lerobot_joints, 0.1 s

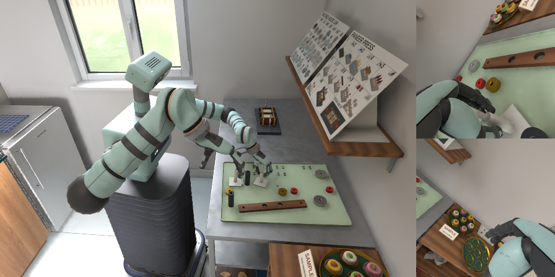R joints 113 92 -58 100 137 -118 77, 455 -327 437, 0 0 -100, 100 0 0, 81, tips 13 -10 103, 18 89 104, 3 90 105. L joints 61 43 -50 108 69 -98 86, 537 94 64, 0 0 -100, -98 19 0, 17, tips 13 -24 105, 20 -54 105, 5 -53 105. Torso joints 233. Base. Camera 580 -806 874, -25 78 -57, 96 28 -4
{"right_j1.pos": 113.3, "right_j2.pos": 92.0, "right_j3.pos": -58.3, "right_j4.pos": 100.0, "right_j5.pos": 136.6, "right_j6.pos": -117.6, "right_j7.pos": 76.6, "right_grip.pos": 100, "right_thumb_x.pos": 12.6, "right_thumb_y.pos": -10.3, "right_thumb_z.pos": 103.3, "right_index_x.pos": 17.8, "right_index_y.pos": 89.0, "right_index_z.pos": 104.3, "right_middle_x.pos": 3.4, "right_middle_y.pos": 89.6, "right_middle_z.pos": 105.3, "left_j1.pos": 61.4, "left_j2.pos": 42.6, "left_j3.pos": -49.6, "left_j4.pos": 107.6, "left_j5.pos": 68.7, "left_j6.pos": -98.4, "left_j7.pos": 86.1, "left_grip.pos": 21, "left_thumb_x.pos": 12.8, "left_thumb_y.pos": -24.4, "left_thumb_z.pos": 104.7, "left_index_x.pos": 19.7, "left_index_y.pos": -53.9, "left_index_z.pos": 105.4, "left_middle_x.pos": 5.3, "left_middle_y.pos": -53.5, "left_middle_z.pos": 105.2, "t1.pos": 233.1, "forward.pos": 0.0, "left.pos": 0.0, "turn_left.pos": 0.0}

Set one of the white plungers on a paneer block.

{"right_j1.pos": 113.3, "right_j2.pos": 92.0, "right_j3.pos": -58.3, "right_j4.pos": 100.0, "right_j5.pos": 136.6, "right_j6.pos": -117.6, "right_j7.pos": 76.7, "right_grip.pos": 100, "right_thumb_x.pos": 12.6, "right_thumb_y.pos": -10.3, "right_thumb_z.pos": 103.3, "right_index_x.pos": 17.8, "right_index_y.pos": 89.0, "right_index_z.pos": 104.3, "right_middle_x.pos": 3.4, "right_middle_y.pos": 89.6, "right_middle_z.pos": 105.3, "left_j1.pos": 61.3, "left_j2.pos": 42.6, "left_j3.pos": -49.6, "left_j4.pos": 107.7, "left_j5.pos": 68.7, "left_j6.pos": -98.4, "left_j7.pos": 86.1, "left_grip.pos": 0, "left_thumb_x.pos": 12.7, "left_thumb_y.pos": -29.4, "left_thumb_z.pos": 104.7, "left_index_x.pos": 19.7, "left_index_y.pos": -48.9, "left_index_z.pos": 105.3, "left_middle_x.pos": 5.3, "left_middle_y.pos": -48.5, "left_middle_z.pos": 105.2, "t1.pos": 233.1, "forward.pos": 0.0, "left.pos": 0.0, "turn_left.pos": 0.0}
